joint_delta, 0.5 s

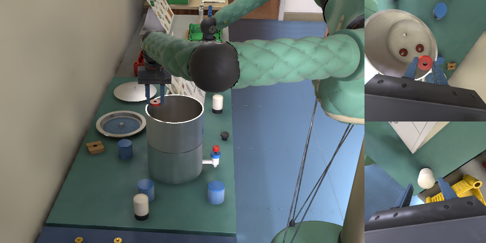R joints 63 88 -91 108 -100 64 -42, 555 -647 102, -1 0 -100, 90 -44 -1, 63. L joints 100 35 -109 108 93 -75 -12, 732 75 296, 1 0 -100, 99 11 1, 36. Torso joints 733. Base. Camera 550 1469 1058, 5 -85 -52, -100 -6 0

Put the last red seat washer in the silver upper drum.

R500499500499500500500500 L461525458591419541843490
